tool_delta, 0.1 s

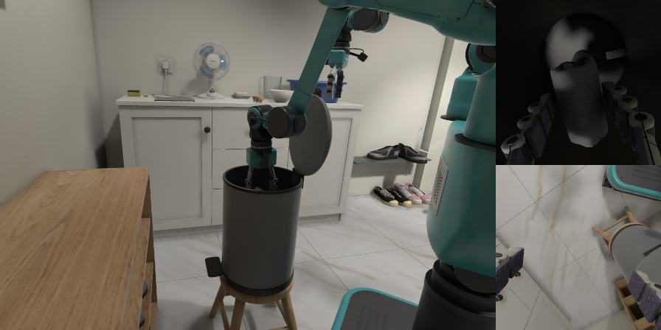R 316 65 1071, 0 100 0, -50 0 -87, 116. L 58 367 839, 6 100 1, -96 6 -27, 58. Camera 941, 1 30 95, 100 -4 0

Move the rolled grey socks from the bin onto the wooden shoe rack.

R500500500500500500500 L500499478500500500472
